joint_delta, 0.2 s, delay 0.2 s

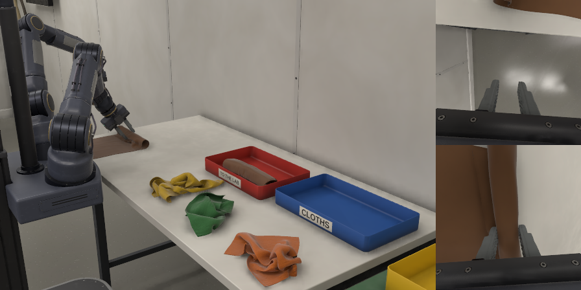R joints -61 74 -2 72 -54 46 7, 441 263 838, 55 1 -83, 83 0 55, 33. L joints 58 22 28 85 -28 61 -114, 413 526 942, 10 1 -100, -100 0 -10, 30. Torso joints 482. Base. Camera -380 -1702 1504, 51 79 -33, 84 -55 -2

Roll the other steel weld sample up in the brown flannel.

R371541385563377466727494 L500501500501499498501500 T501 B500500500
